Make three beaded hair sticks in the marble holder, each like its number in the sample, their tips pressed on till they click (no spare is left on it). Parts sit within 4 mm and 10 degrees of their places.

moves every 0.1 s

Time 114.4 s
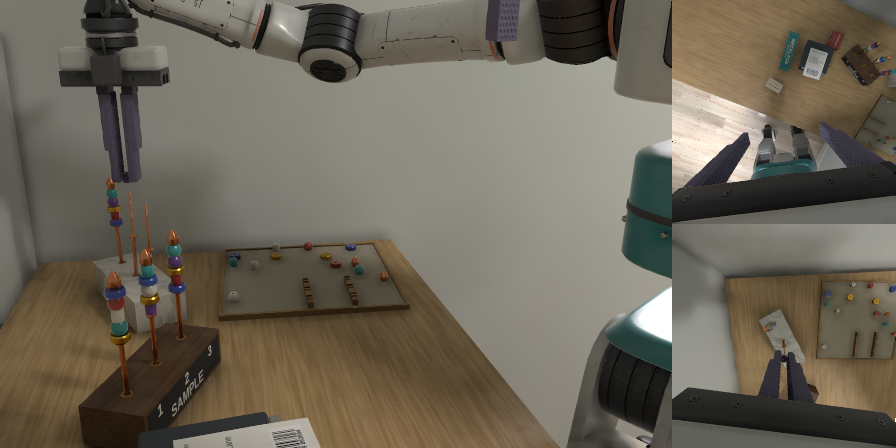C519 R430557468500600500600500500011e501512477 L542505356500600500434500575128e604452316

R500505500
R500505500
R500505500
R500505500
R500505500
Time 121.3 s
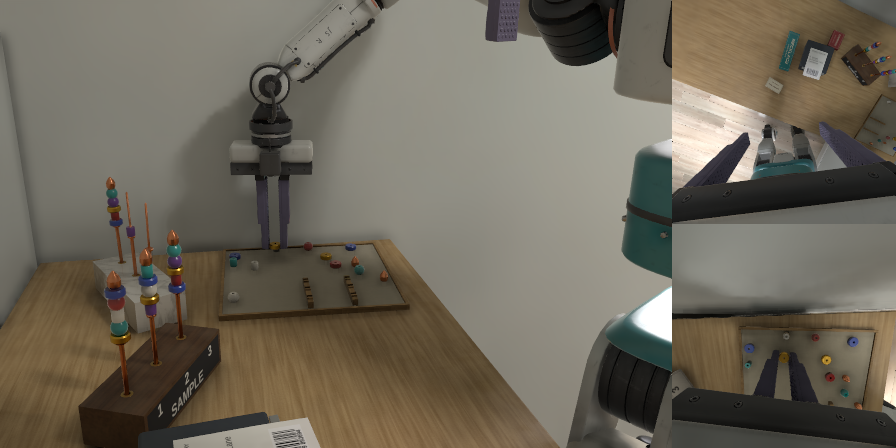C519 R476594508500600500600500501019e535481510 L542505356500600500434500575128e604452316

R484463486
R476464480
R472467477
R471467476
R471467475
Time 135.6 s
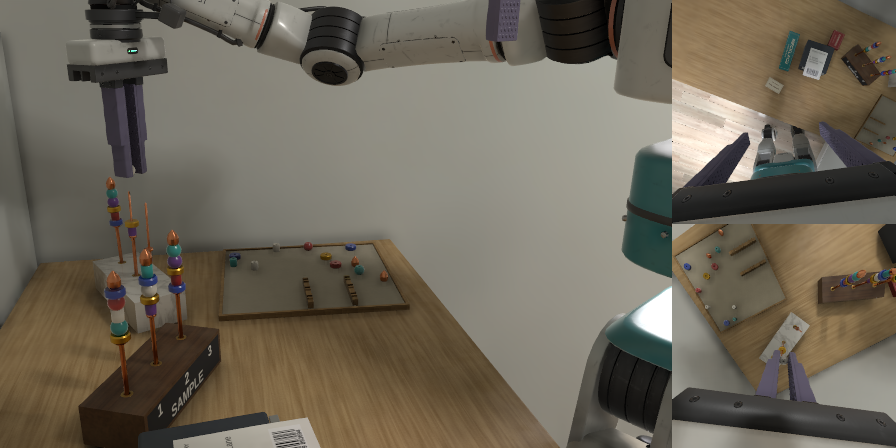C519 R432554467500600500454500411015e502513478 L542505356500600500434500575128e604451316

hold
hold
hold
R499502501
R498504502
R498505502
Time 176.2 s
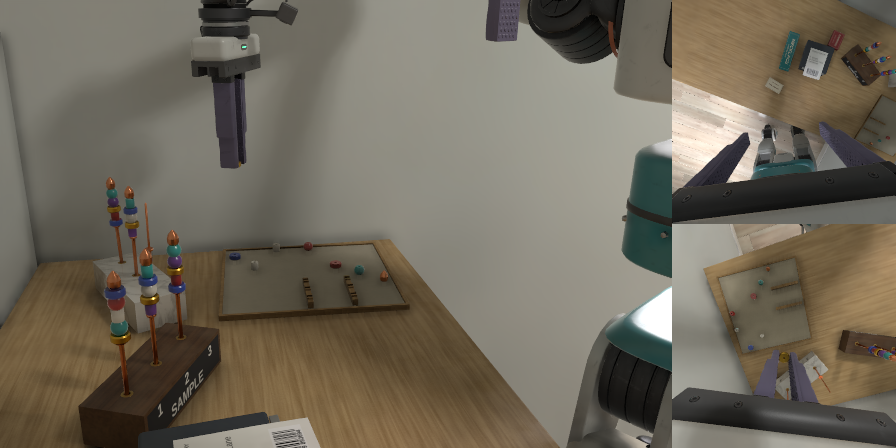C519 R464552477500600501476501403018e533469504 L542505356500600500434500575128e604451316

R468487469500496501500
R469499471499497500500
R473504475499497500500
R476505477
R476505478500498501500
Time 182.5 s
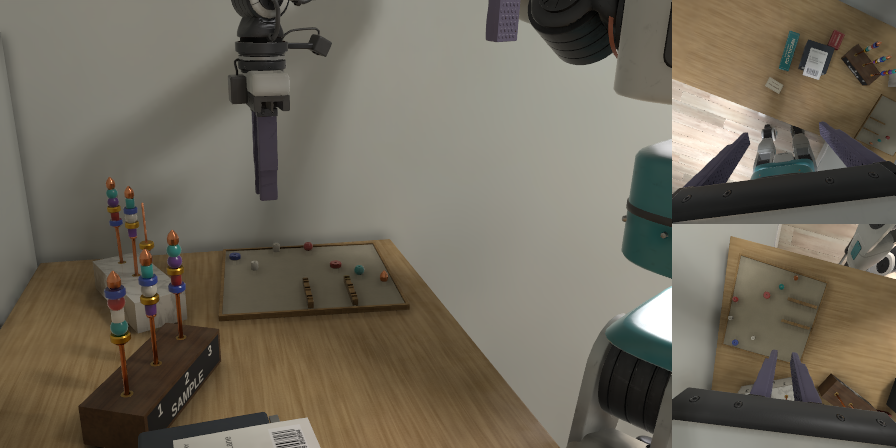C519 R479566476499600500530500404024e539467506 L542505356500600500434500575128e604452316

R540527521500487500500
R540527520500486499500
R541526520500486499500
R541526521500486499500
R540527521500486500500
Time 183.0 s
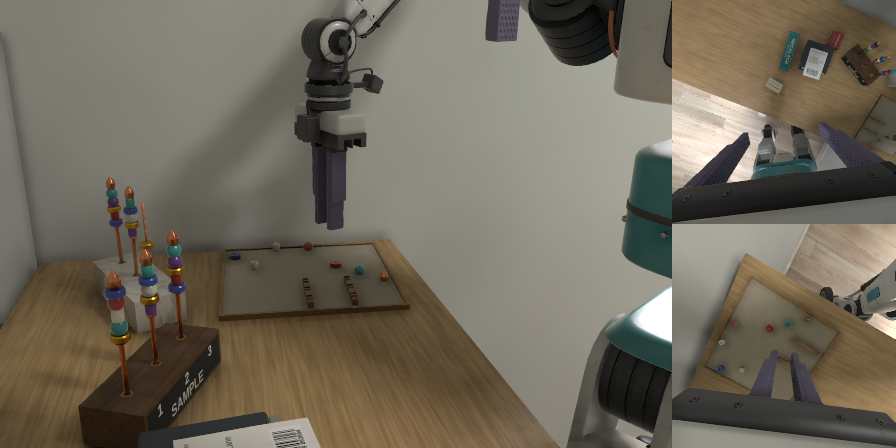C519 R501580487500600500554500416024e552463509 L542505356500600500434500575128e604452316

R534528518500487500500
R525529513500488500500
R515526507500491499500e493509504
R507520503501494499500e490510503
R502512502501496500500
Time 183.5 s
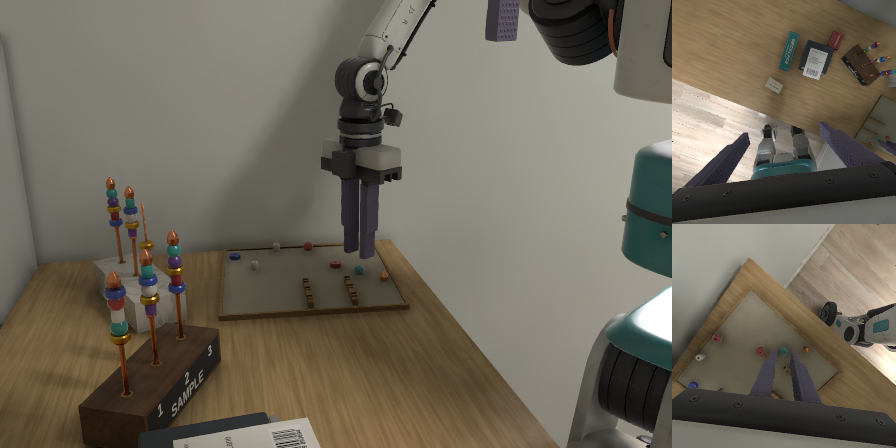C519 R511594492500600500568500426024e552465510 L542505356500600500434500575128e604451316

R501505501
hold
hold
R499505500
R499510500
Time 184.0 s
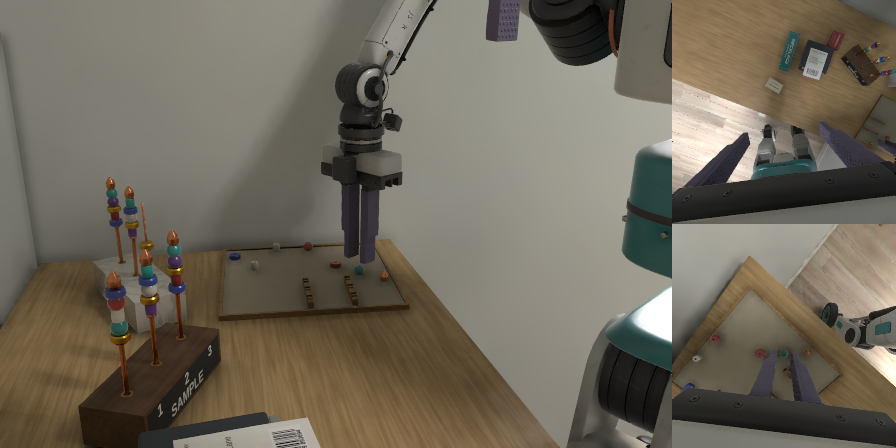C519 R511596492500600500568500427024e550466510 L542505356500600500434500575128e604451316

R500513500
R500512500
R500509500
R500506500
hold
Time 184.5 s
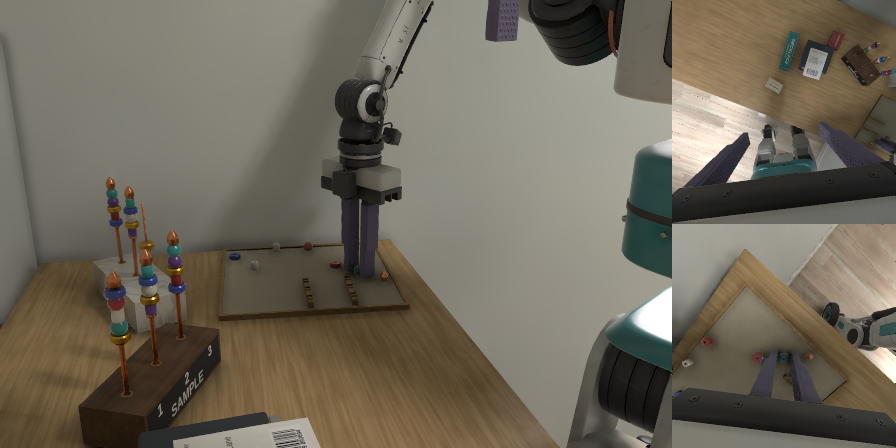C519 R511601492500600500568500427024e546469511 L542505356500600500434500575128e604451316

R499501500
hold
R500500500500500500486
hold
R500500500
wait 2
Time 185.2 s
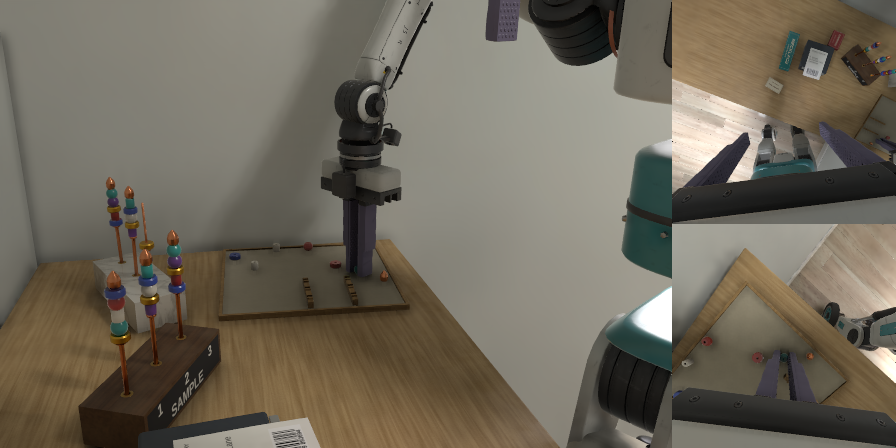C519 R511601492500600500568500427015e546469511 L542505356500600500434500575128e604452316

hold
hold
R500500500500500500495
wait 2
R500492500
R499482499500499500500
R495472497500494500500
R488466494500489500500
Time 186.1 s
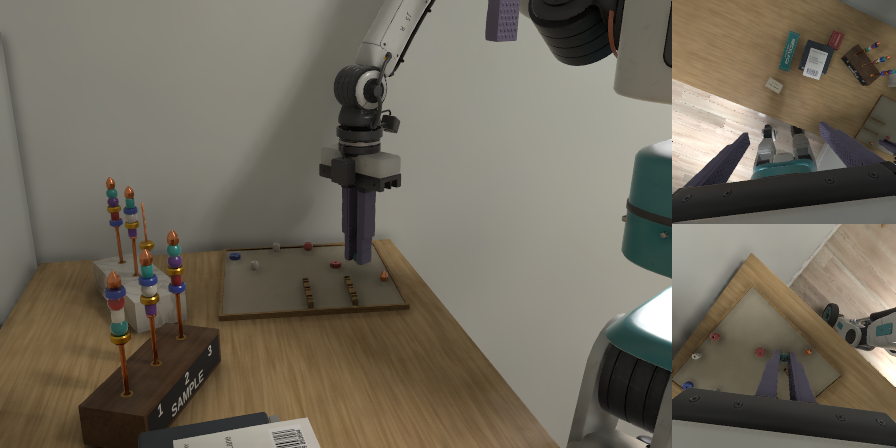C519 R510594491499600500571501429015e550465510 L542505356500600500434500575128e604452316

R477465488500487500500
R467468483499486499500
R461471481500486499500e489511503
R460472481500486500500
R460471481500486500500
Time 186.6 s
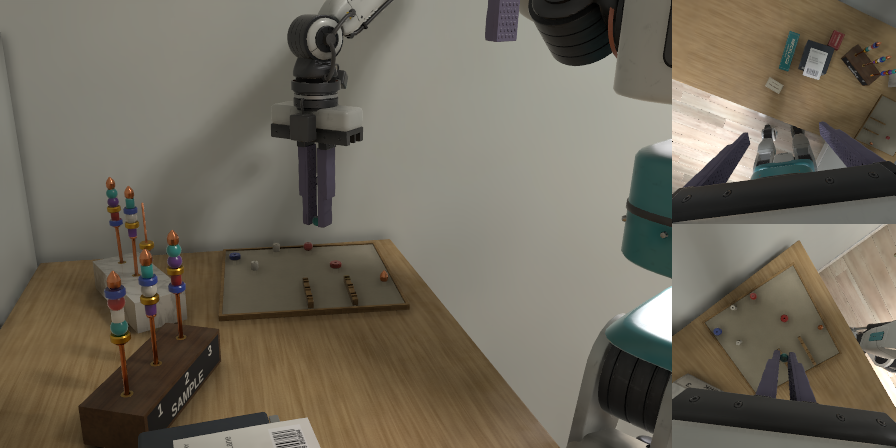C519 R493576483500600500587500450015e549467510 L541505356500600500434500575128e604451316

R461471481500486500500
R462470481500486500500
R463468482500486501500
R467463484500486501500
R470462485500485500500
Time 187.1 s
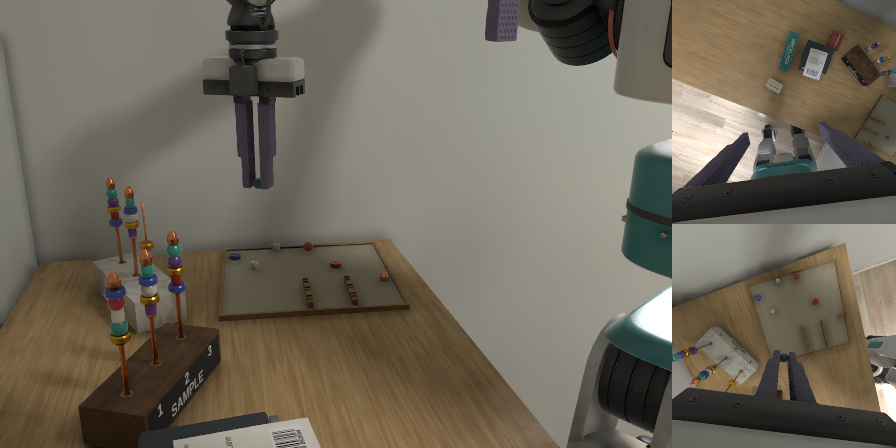C519 R473558473500600500597500475015e537474509 L542505356500600500434500575128e604451316

R465472483500485500500
R459486481500485501500
R462498482500487501500
R468505485500490501500
R471507488501492501500e466572475
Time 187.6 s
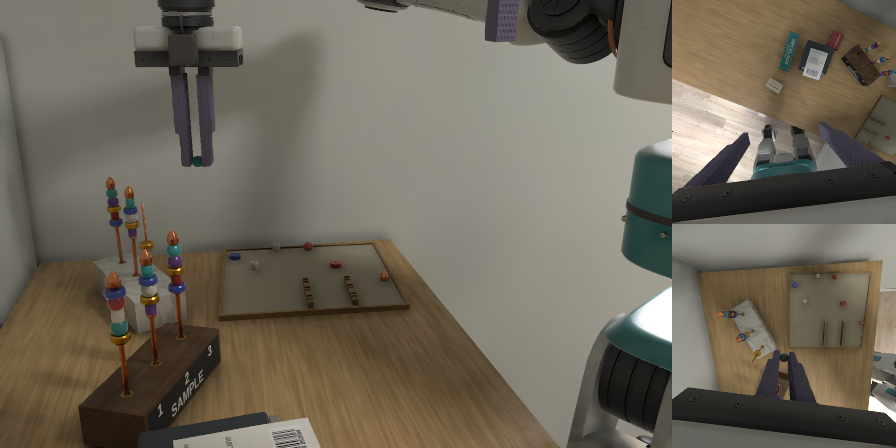C519 R454551464500600499600500500015e518494502 L541505356500600500434500575128e604451316

R471508488501492500500e468568464
R468507483501491500500e469542456
R472505484501492501500e477516465
R479502488501494502500e486502478
R487501494501496502500e493496490
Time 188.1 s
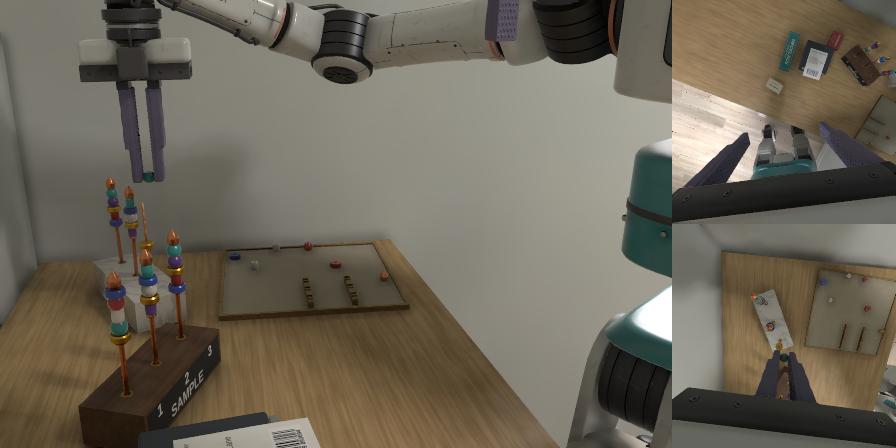C519 R440554457501600499599499514015e505513484 L541505356500600500434500575128e604451316

R494500498
hold
hold
hold
R500502500
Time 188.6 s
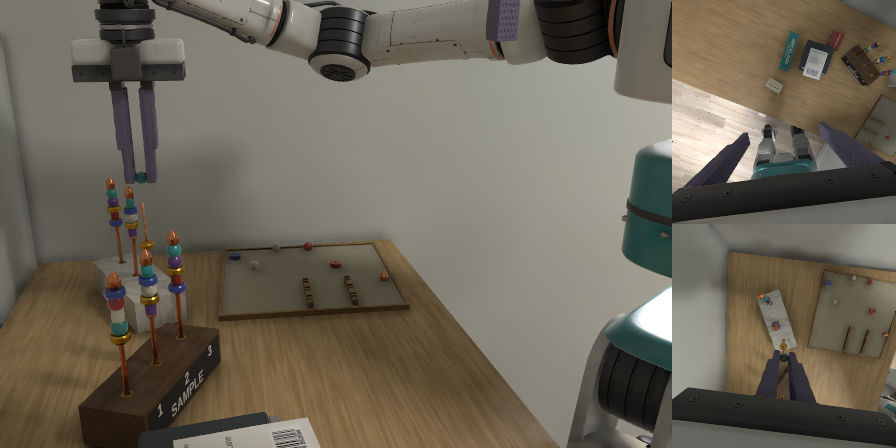C519 R438554457500600500599500515015e504512483 L542505356500600500434500575128e604451316

R499504499
R500504498
R500505498
R500505498
R500505498
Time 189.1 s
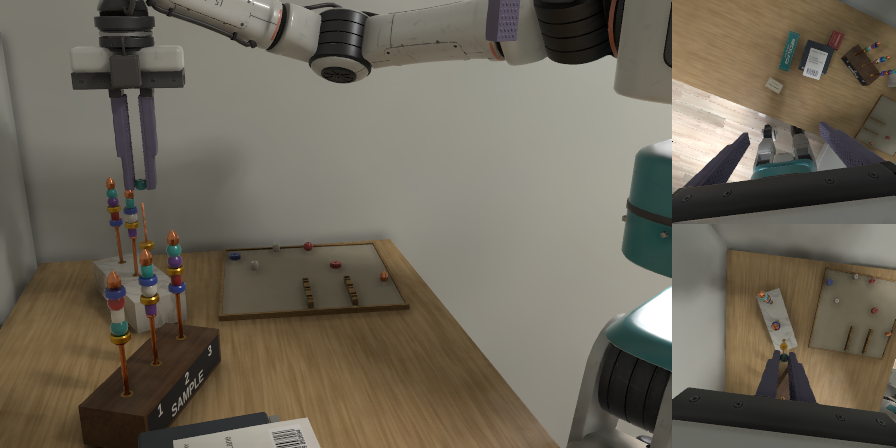C519 R438556456500600500599500515015e504513483 L542505356500600500434500575128e604451316

R500505498
R500505498
R500505499
R500505499
R500505500
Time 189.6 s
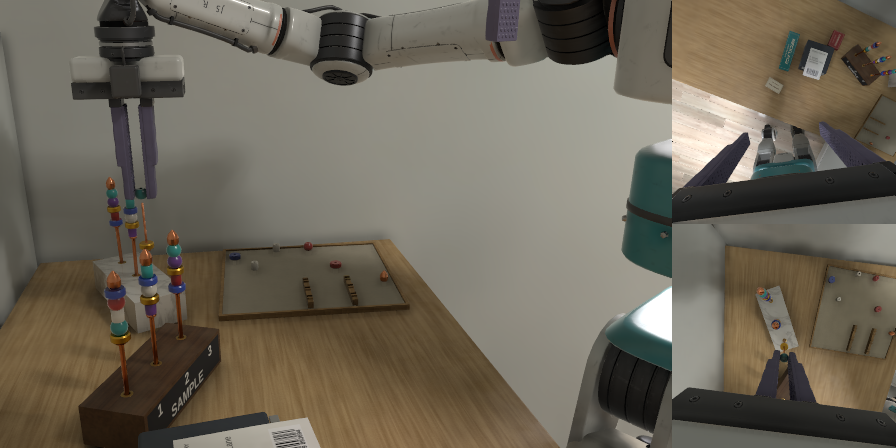C519 R438559455500600500599500515015e504514483 L542505356500600500434500575128e604451316

R500505500
R500505500
R500505500
R500504500
hold
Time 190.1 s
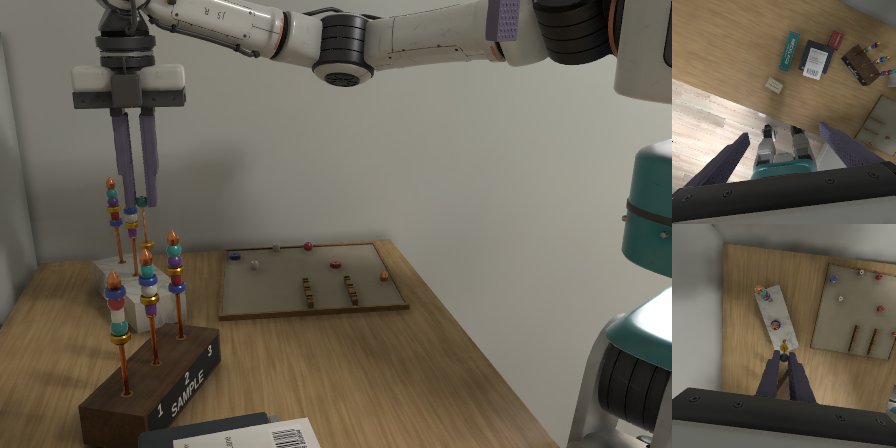C519 R438562455500600500599500515015e505514484 L542505356500600500434500575128e604451316

hold
R500501500
R500508500
R500516500
R500522500
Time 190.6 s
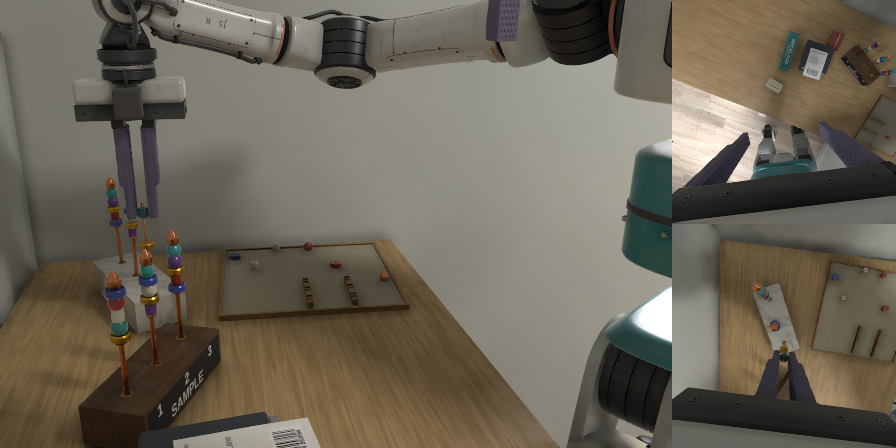C519 R438566455500600500599500515015e505515484 L542505356500600500434500575128e604451316

R500524500
R500520500
R500512500500500500510
R501505500500500500509
hold
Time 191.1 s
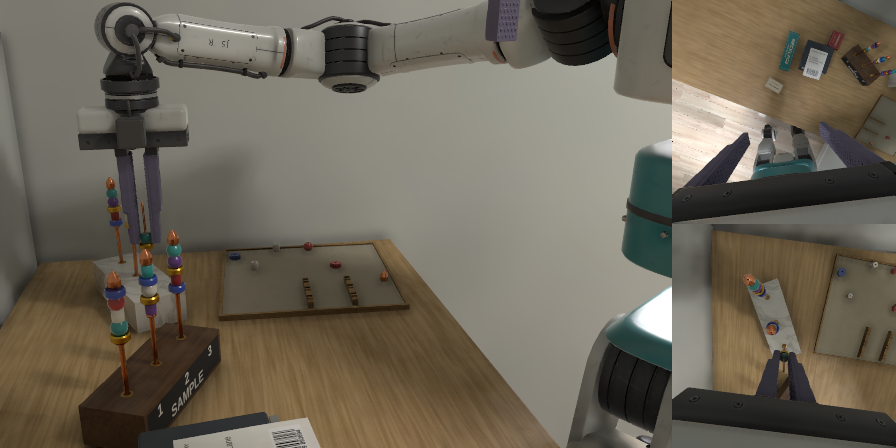C519 R439574455500600500599500516015e506517485 L542505356500600500434500575128e604451316

hold
hold
hold
R499499500
R499492500
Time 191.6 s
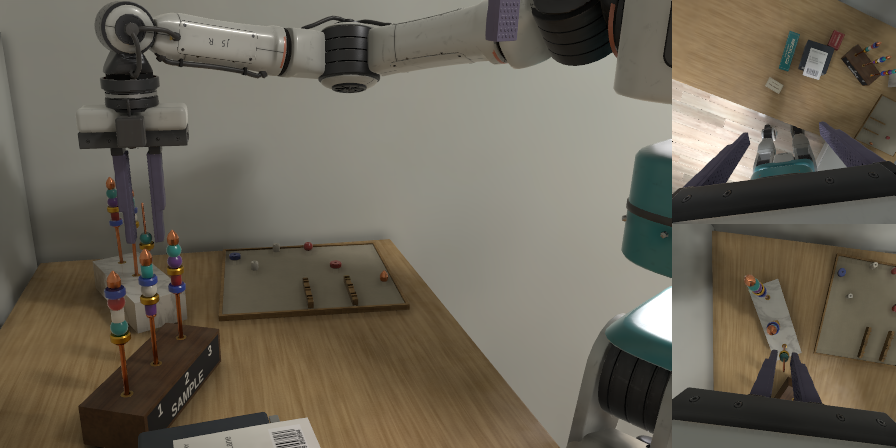C519 R438573455500600500599500515024e506517485 L542505356500600500434500575128e604451316

R500483500
R501472500
R501464501500500500497
R505460508
R512463517
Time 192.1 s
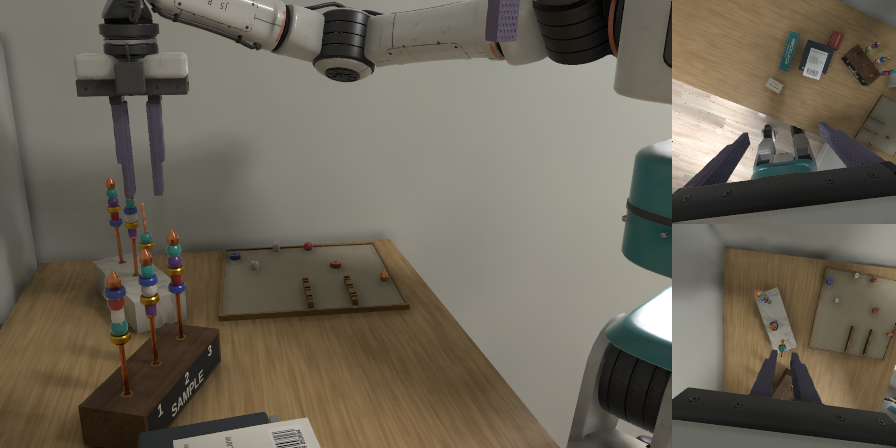C519 R440556457500600500599500515024e505513485 L541505356500600500434500575128e604451316

R520479529500501500500
R526498536
R526516535
R524529531
R522535529499501499500
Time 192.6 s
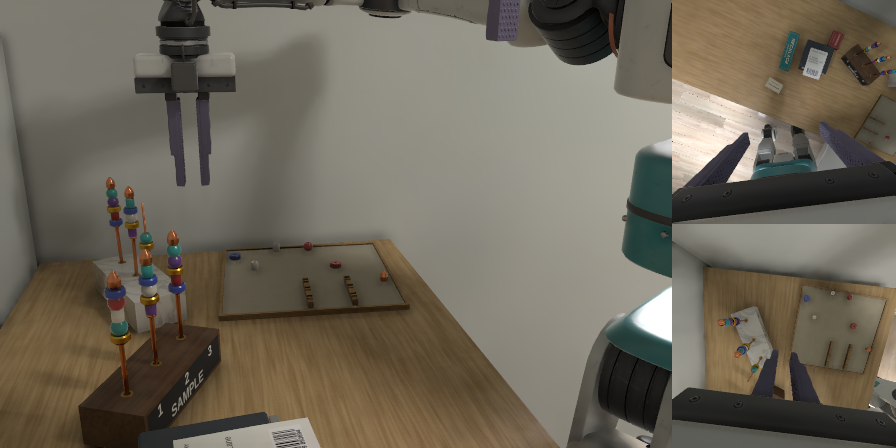C519 R453561475499600501599500515021e521492503 L542505356500600500434500575128e604452316

R522536530
R522536531500501500500
R522535532500501500500
R522534531
R520534528500501500500
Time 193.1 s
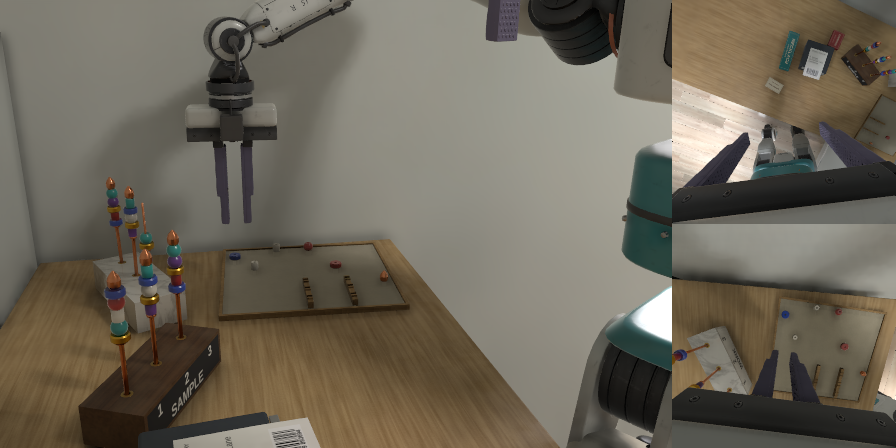C519 R465580491500600500599500513021e530481507 L542505356500600500434500575128e604451316

R516534521500501500500
R511532514
R505525508
R502517503
R500508501
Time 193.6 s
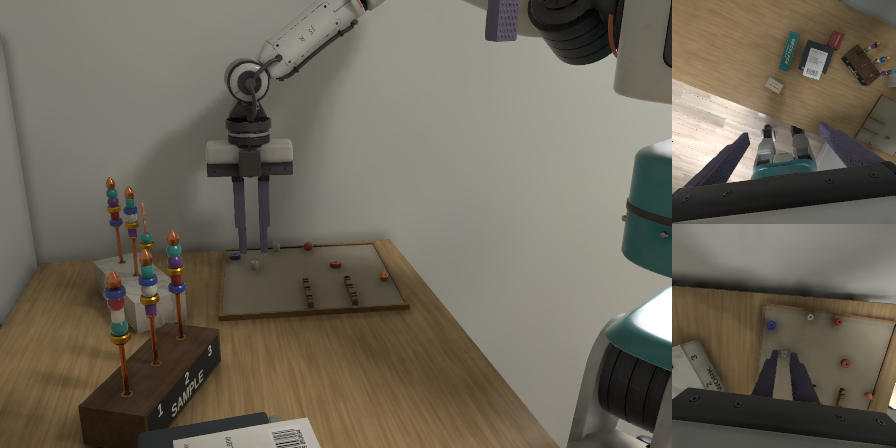C519 R469594497500600500599500512021e529483508 L542505356500600500434500575128e604451316

hold
R500500500
hold
R500501500
R500505500
R501510499
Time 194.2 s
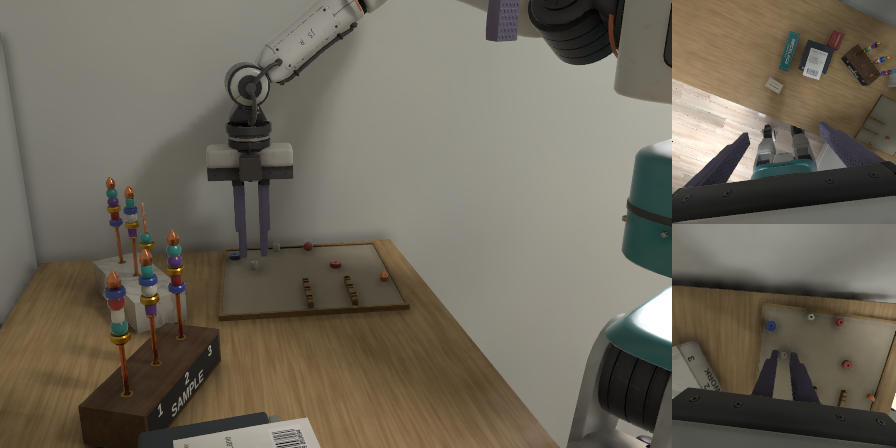C519 R469596497500600500599500512021e529483507 L542505356500600500434500575128e604451316

R501512499
R500512500
R500510500
R500507500
R500503500
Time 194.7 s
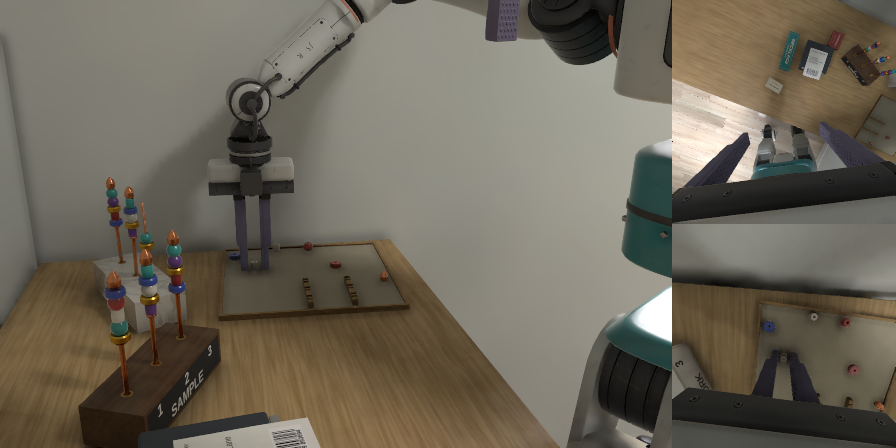C519 R469601497500600500599500512021e527486507 L542505356500600500434500575128e604451316

R500501500
R500500500500500500487
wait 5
R500500500500500500497
R500500500500500500504
hold
hold
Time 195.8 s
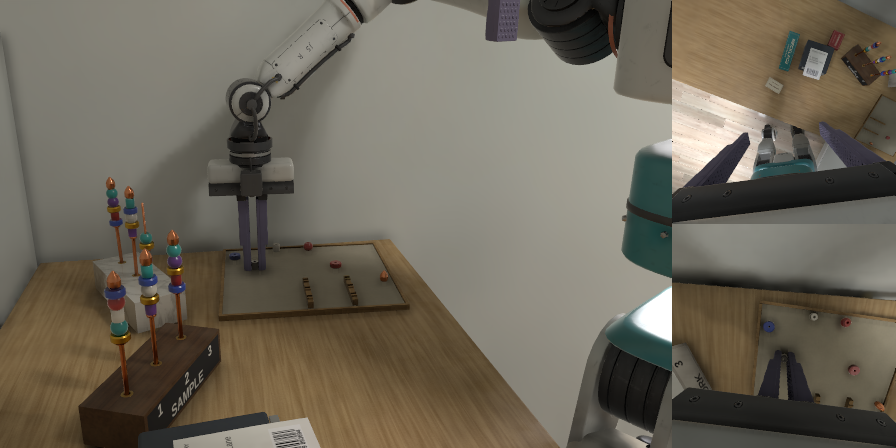C519 R469601497500600500599500512011e527486507 L542505356500600500434500575128e604451316

R500492500
R500482499
R498471496
R494464491e508491503
R487461484e505496502
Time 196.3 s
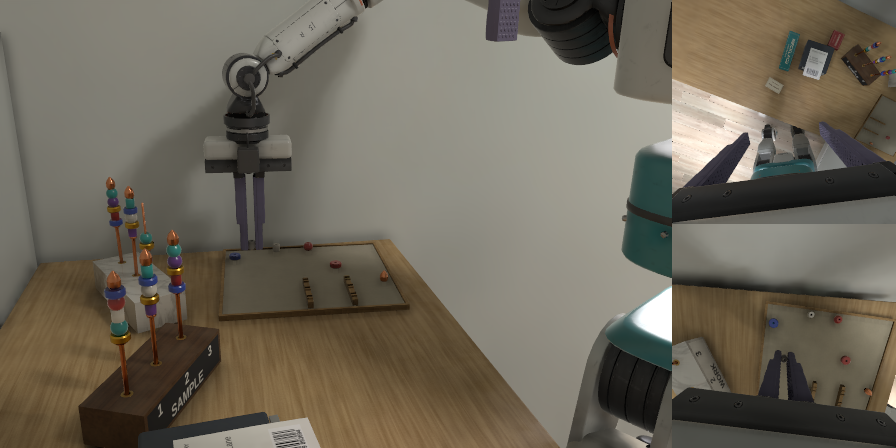C519 R468589495499600500599501512011e530482508 L542505356500600500434500575128e604451316

R482461477
R480462473500499499500
R479462471
R479461473500499500500
R481460475
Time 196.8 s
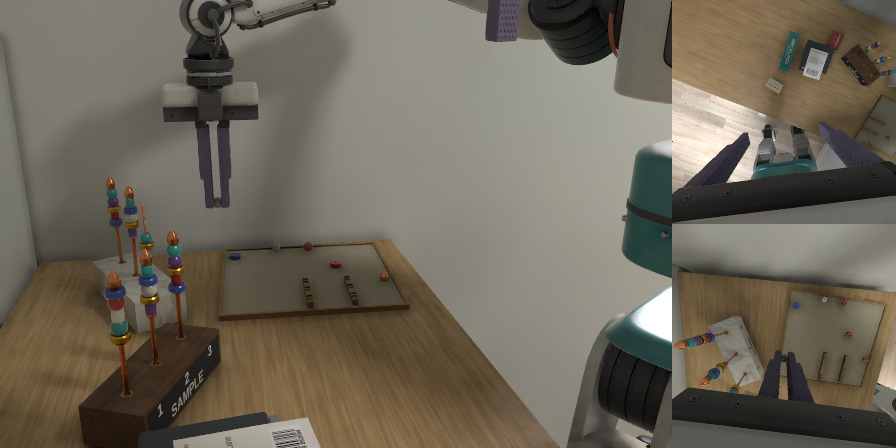C519 R457568481500600500599500514011e526485506 L542505356500600500434500575128e604451316

R484457479
R486457481500499500500
R482472476
R476492470e463564466
R475506468e466553459
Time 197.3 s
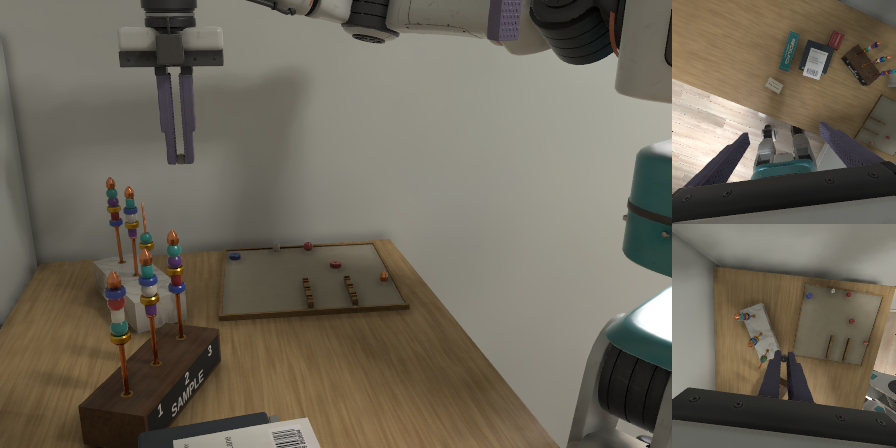C519 R447551468500600499599500514011e513505497 L542505356500600500434500575128e604451316

R476507467e473529460
R482506474501499501500e483512472
R487505482e489503482
R492503491500499501500
hold
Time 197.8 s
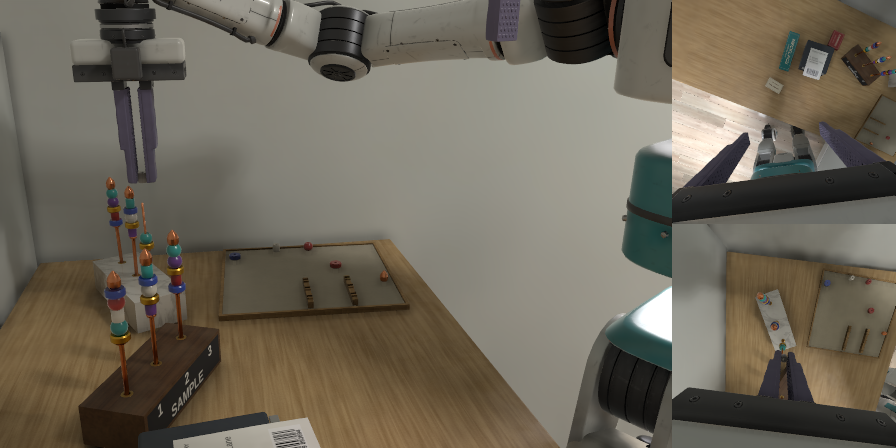C519 R439554457500600500599500515011e504512483 L542505356500600500434500575128e604451316

hold
hold
R500501500
R500503499
R500505498
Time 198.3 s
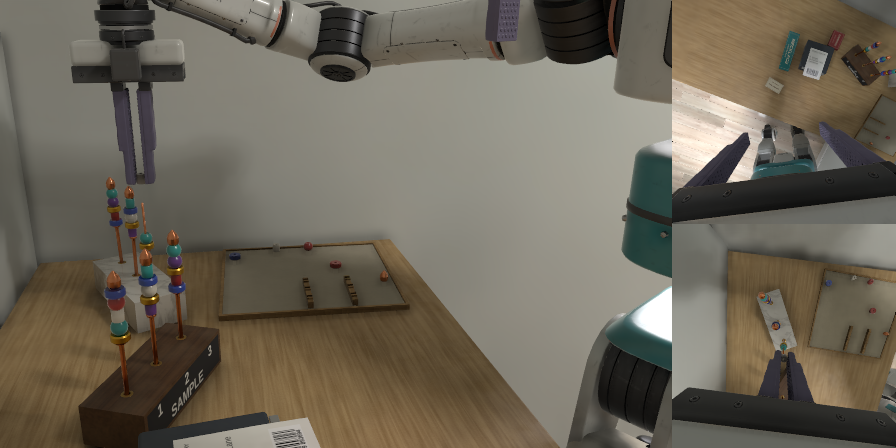C519 R438554456500600500599500515011e504513483 L542505356500600500434500575128e604451316

R500506498
R500506499
R500505499
R500505498
R500505498
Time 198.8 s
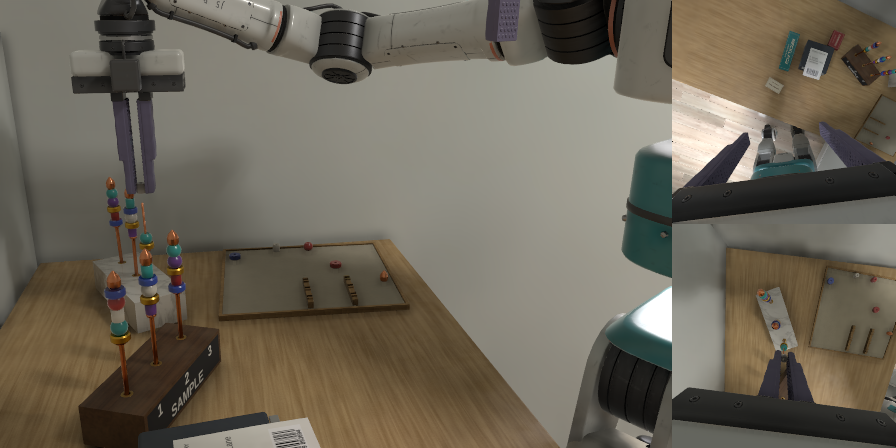C519 R438557456500600500599500515011e504513483 L542505356500600500434500575128e604451316

R500505499
R500505500
R500505500
R500505500
R500505500
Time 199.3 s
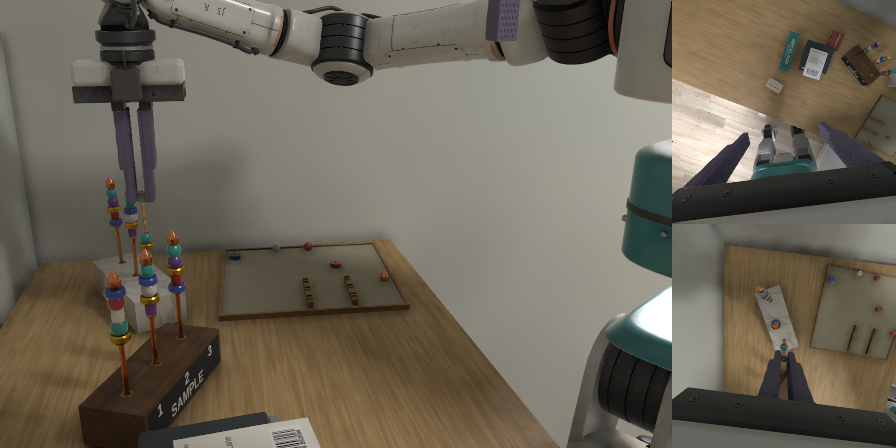C519 R438560455500600500599500515011e505514484 L542505356500600500434500575128e604451316

R500505500
R500504500
hold
R500501500
hold
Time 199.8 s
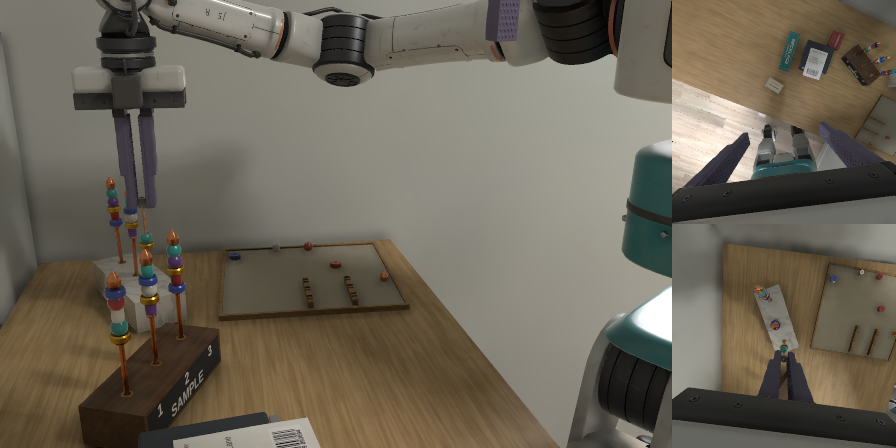C519 R438562455500600500599500516011e505514484 L542505356500600500434500575128e604451316

hold
R500506500
R500512500
R500517500
R500518500
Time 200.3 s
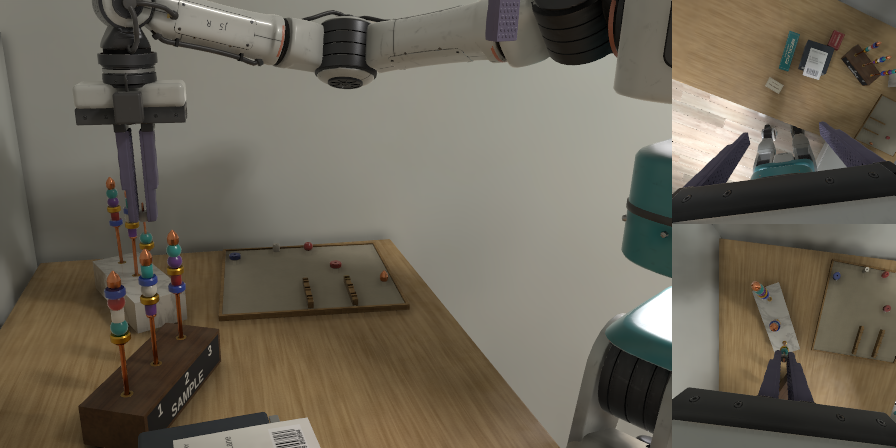C519 R438567455500600500599500516011e506515485 L542505356500600500434500575128e604451316

R501514501
R500508501500500500513
R500504500
hold
hold
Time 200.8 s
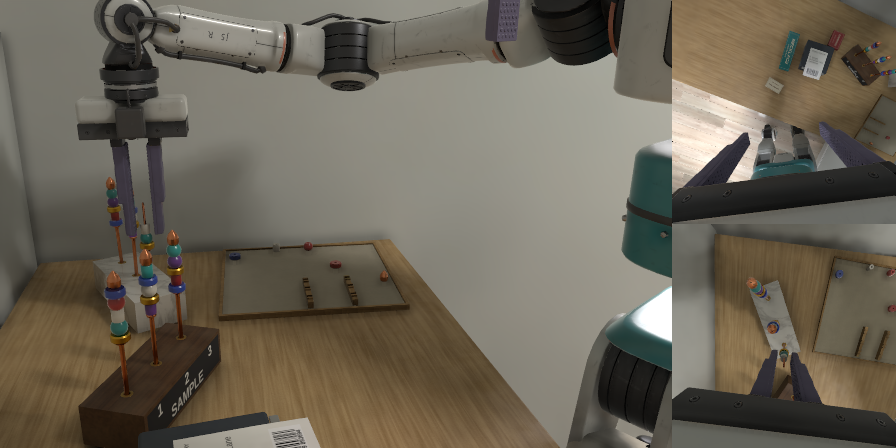C519 R439571455500600500599500516024e506516485 L542505356500600500434500575128e604451316

R500498500
R500490500
R500481500
R501469501
R503461504
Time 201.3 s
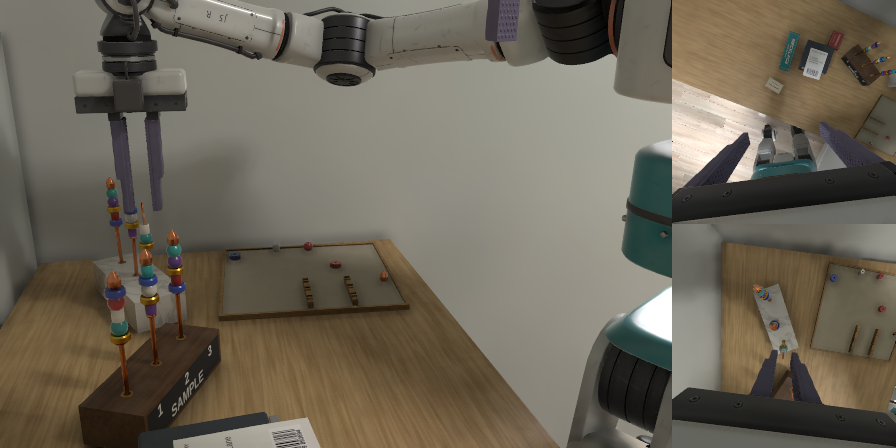C519 R439560456500600500599500516024e505514485 L542505356500600500434500575128e604451316

R513465518502501500500
R525476533503501501500
R532490542504500501500
R534500543504500500500
R533512540504500499500
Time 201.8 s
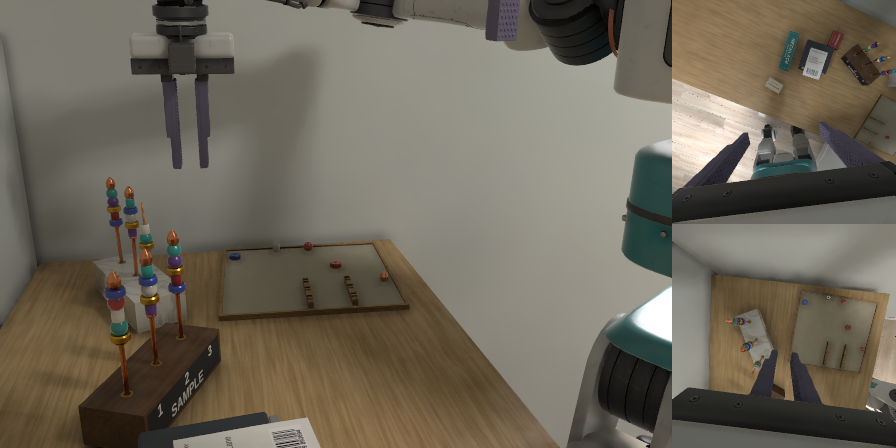C519 R453553474498600507599501515024e519496502 L542505356500600500434500575128e604451316

R532521539504501500500e537451520
R532528539504501500500
R531529539503501500500
R531528539503501500500
R530527538504501500500
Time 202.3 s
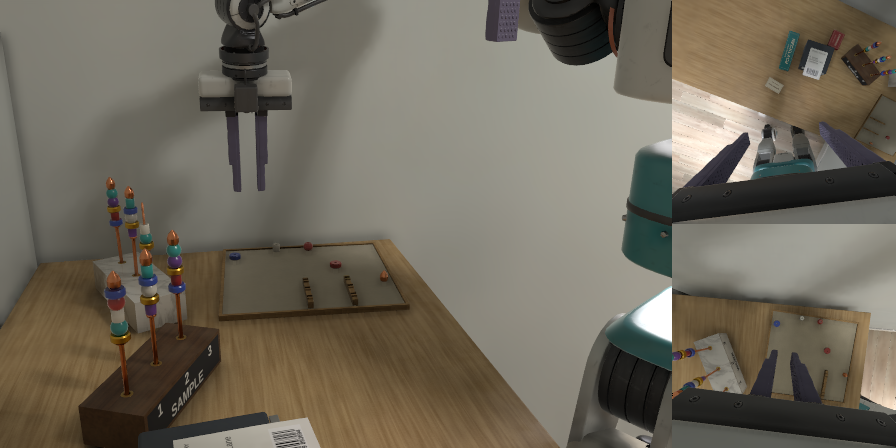C519 R470568495497599514599501513024e537476510 L542505356500600500434500575128e604451316

R530527538504501500500
R530528538504501500500
R530528539504500500500e517493504
R529528537505500500500e513496503
R523529530504501501500
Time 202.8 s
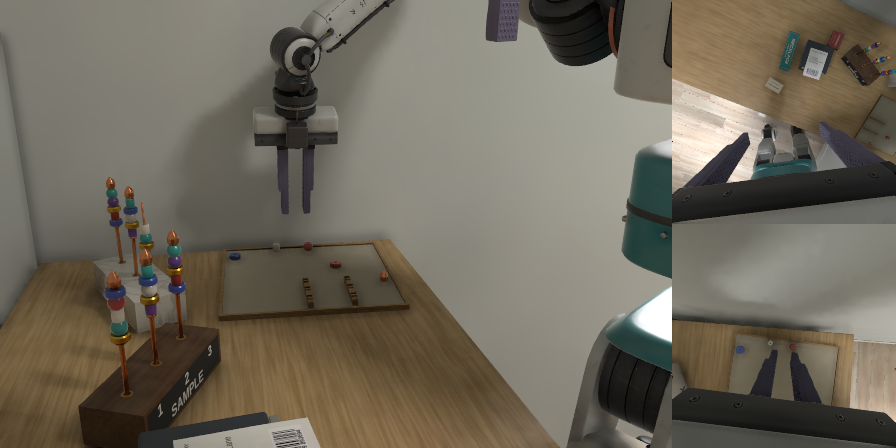C519 R486584516497597522599500512024e546471511 L542505356500600500434500575128e604452316

R517529522504501500500
R510525513503500500500
R504519505502500500500
R501509501
R500503500
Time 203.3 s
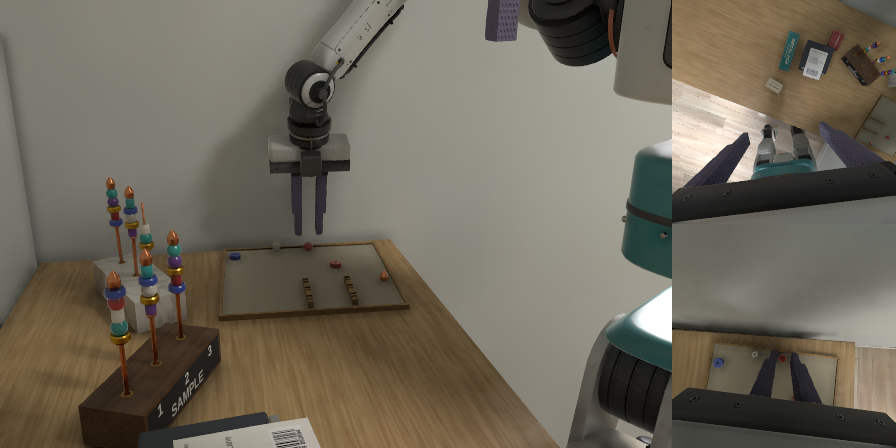C519 R490594520497597525599500512024e543473511 L542505356500600500434500575128e604452316

hold
hold
R499504500
R499509499
R499513500
R499513500
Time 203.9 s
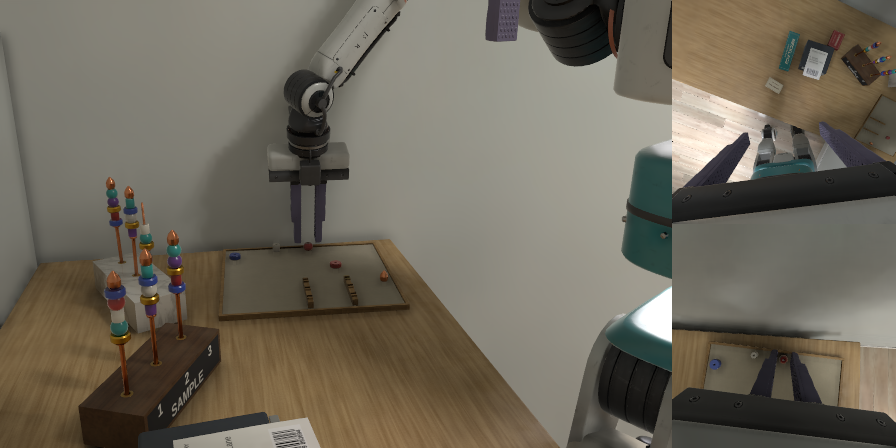C519 R489598520497597526599500512024e540475511 L542505356500600500434500575128e604452316

R500510500
R500506500
R500503500
hold
hold
R500500500500500500486
